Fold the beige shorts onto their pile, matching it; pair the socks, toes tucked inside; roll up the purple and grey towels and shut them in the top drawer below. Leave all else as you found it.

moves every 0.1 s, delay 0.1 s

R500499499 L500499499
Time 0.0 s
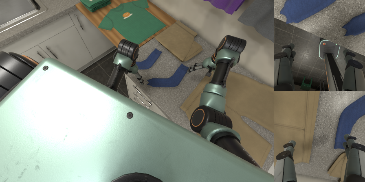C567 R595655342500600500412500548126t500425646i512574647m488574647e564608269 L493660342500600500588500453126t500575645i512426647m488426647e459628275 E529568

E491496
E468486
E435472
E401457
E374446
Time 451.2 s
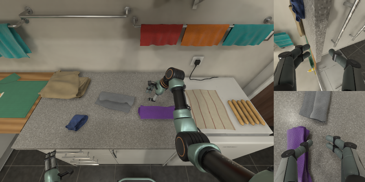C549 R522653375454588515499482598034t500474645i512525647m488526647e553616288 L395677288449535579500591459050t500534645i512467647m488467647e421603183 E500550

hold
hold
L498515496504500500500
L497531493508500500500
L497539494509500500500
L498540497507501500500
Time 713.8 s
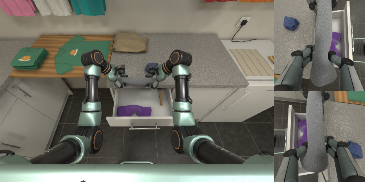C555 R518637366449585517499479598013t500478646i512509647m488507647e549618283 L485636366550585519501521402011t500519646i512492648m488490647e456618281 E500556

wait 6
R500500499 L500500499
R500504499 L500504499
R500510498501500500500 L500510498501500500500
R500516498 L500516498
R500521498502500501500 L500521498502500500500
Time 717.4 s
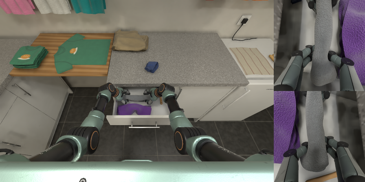C555 R518696373455584529500467595013t500478646i512509647m488508648e552620281 L485696372545584529500532405011t500519645i512491648m488490648e453619280 E500556

hold
hold
R500500500 L500500500
R500502500 L500502500
R500504501499500500500 L499503501499499501500
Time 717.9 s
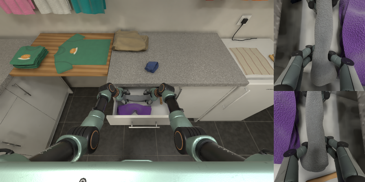C555 R518696373455584529500467595013t500478646i512509647m488508648e552619281 L485696372545584529500532405011t500519645i512491648m488490648e453619281 E500556

R500505500498500499500 L499504501
R501505501 L500505501499500501500
R500505501499500499500 L500505501499500501500
R501504501499500499500 L500504500
R500502500 L500503500499500500500
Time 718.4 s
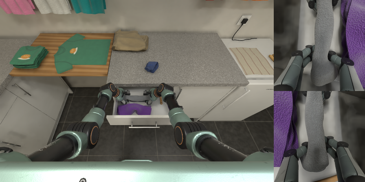C555 R518699374456586527500470595013t500478646i512509647m488508648e552617286 L485699373544586527501530405011t500519645i512491648m488490648e453617285 E500556

R501502499 L500501500499500500500
hold
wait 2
Rt500509497i500495497m500493496 Lt500491497i500508496m500507497
Rt500497500i500511501m500511500 Lt500505500i500491500m500490500
Rt500482500i500527501m500525500 Lt500520501i500472500m500474500
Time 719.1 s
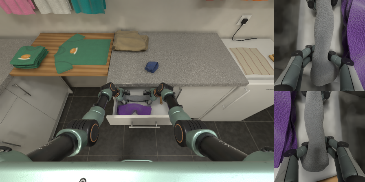C555 R518700374456586527499470595017t500477646i512512647m488511648e552616287 L485700374544586526501529404014t500520645i512489648m488488648e453616286 E500556

Rt500478500i500531500m500529500 Lt500525500i500467499m500470499
Rt500478499i500526498m500529498 Lt500524499i500472498m500474498
Ri500514498m500517498 Lt500511499i500486498m500486498
Rt500490499i500505499m500508499 Li500495499m500494499
R499500497t500492500 Lt500502500m500499500
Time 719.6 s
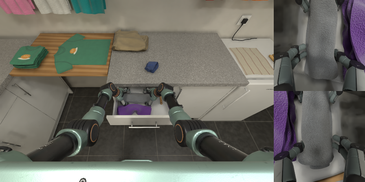C555 R519700375456586527499470595072t500455645i512544646m488544646e553616287 L485700374544586526501529404072t500545645i512456647m488456646e453616286 E500556

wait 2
R499500497t500496500m500499500
L500498498
Rt500497501
Rt500498501
R500499498 Lt500499500
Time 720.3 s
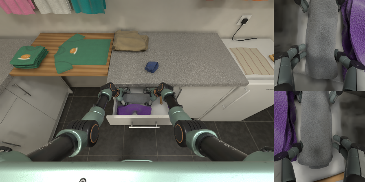C555 R518699374456586526499470595074t500453645i512544646m488544647e552616286 L485699373544586526501529404073t500547645i512456647m488456646e453616286 E500556

Rt500499500
R499499498500500500500t500499500 L500498499
hold
Rt500500501 L500498499
Rt500501500 L500498499
hold
R500498499 L500498499
hold
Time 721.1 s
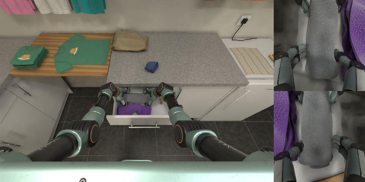C555 R518699374456586526499471596073t500454646i512544646m488544647e552616286 L485699374544586526501529404073t500546645i512456647m488456646e453616285 E500556

R500498499t500501500
L500498498
hold
R500498499 L500498499
L500498499
